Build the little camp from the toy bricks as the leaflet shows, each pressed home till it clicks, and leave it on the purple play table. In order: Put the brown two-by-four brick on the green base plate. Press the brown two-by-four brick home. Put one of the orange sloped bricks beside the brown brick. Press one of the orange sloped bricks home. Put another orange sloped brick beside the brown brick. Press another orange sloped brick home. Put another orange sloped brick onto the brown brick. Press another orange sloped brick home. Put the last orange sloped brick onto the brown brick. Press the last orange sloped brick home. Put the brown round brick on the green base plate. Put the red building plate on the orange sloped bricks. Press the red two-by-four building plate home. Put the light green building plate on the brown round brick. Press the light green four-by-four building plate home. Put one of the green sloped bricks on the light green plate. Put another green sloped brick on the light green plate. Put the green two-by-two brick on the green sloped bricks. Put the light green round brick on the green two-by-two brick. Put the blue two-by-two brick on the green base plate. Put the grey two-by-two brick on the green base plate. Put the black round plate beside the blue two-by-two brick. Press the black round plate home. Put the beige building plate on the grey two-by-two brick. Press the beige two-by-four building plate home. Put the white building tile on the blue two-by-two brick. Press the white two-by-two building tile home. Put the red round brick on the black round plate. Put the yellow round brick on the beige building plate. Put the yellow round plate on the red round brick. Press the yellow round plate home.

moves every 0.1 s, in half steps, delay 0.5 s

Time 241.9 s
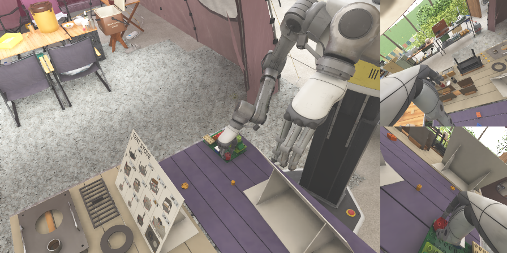C542 R524756479499600500420499440014t515529634i517570635m507549568r488546560e591687567 L545609356500600500568500573104t509510633i525388635m507387635r489387631e640586339

Rt503528491
Rt502527491i503474490
R503510501t502524493i502477492
R503504501t502521494i503481494
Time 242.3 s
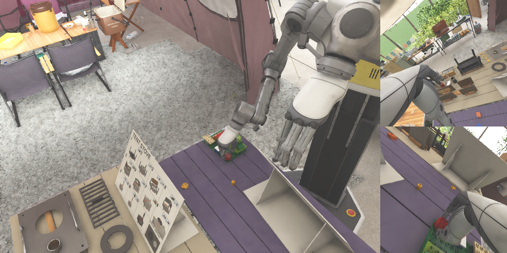C542 R524757479498600499420498440014t515528634i516570635m507549568r488546560e591687567 L545609356500600500568500573104t509510633i525388635m507387635r489387631e640586339

R503500501t501510498i502491498
R503500501t500501500i501500500
R503500501t500500499
R503498501t500500499i500501500
R503482501
R503460501t500499500i500501500
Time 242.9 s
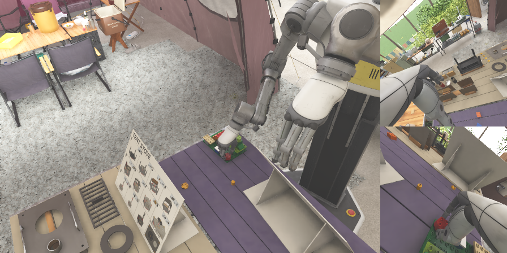C542 R524757479499600499420499440015t515528634i516569635m507549568r488546560e591687567 L545610355500600500568500573104t509510633i525388635m507387635r489387631e640586339

R504450486501488502500t500498501i500502500
R506456464500474500500i499501500m500498509r501497508
R508468449500466500500t500503501m499498512r501497511
R508482444500462500500t500504500i500498500
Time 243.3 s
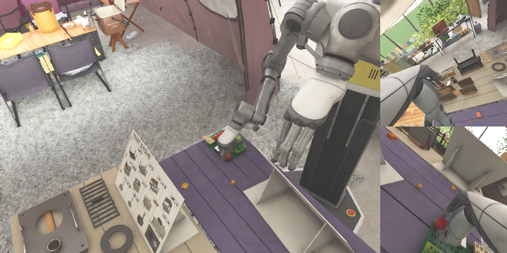C542 R524757479499600500420499440018t515526633i517571635m507549568r488546560e591687567 L545610355500600500568500573104t509510633i525388635m507387635r489387631e640586339

R507490442498460501500t500501500i500501500r500500504
R507494442497460499500t500503500i500499500
R507496442497460499500t501508499i501494499m500501499r500500499
R507496440499460498500t500501500i500499500m500501501r500500501
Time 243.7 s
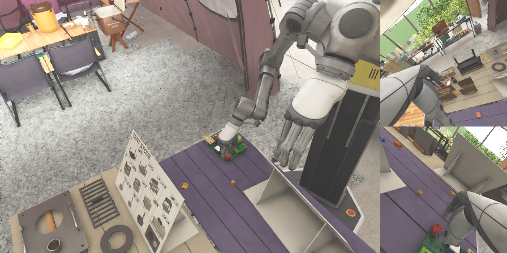C542 R524748476498600499426498433020t514524634i517573635m507548570r489545562e585685570 L545609356500600500568500573104t509510633i525388635m507387635r489387631e641586339

R504496439499460498500r500500501
R499496443497460499500
R495496455497466499500
R495496468497474499500
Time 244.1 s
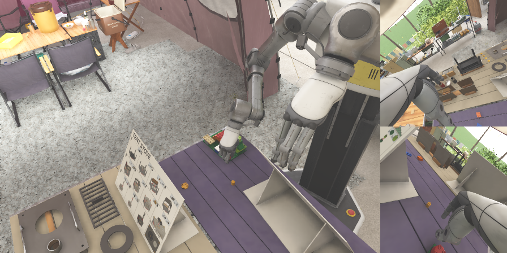C542 R525746464498600499447498415017t515527634i517573635m506546580r489543571e568682568 L544610356500600500568500573104t509510633i525388635m507387635r489387631e640586339

R498496482500484500500
R500496494500494500500
hold
R502498499
